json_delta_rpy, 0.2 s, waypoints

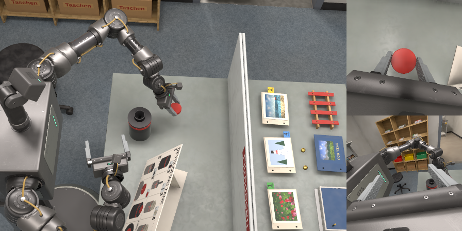R 342 -72 563, -23 96 -17, 97 22 -4, 110. L 603 326 131, 49 -11 -87, -22 -98 0, 57. Base. Camera 497 -777 1965, 4 50 -86, 100 -1 5

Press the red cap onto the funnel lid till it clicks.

{"right": {"position": {"x": -0.3, "y": 0.3, "z": 0.1}}, "left": {"position": {"x": -51.2, "y": -17.8, "z": 35.8}, "rotation": {"roll": 0.0, "pitch": 0.0, "yaw": -8.0}, "grip": 0.42}}
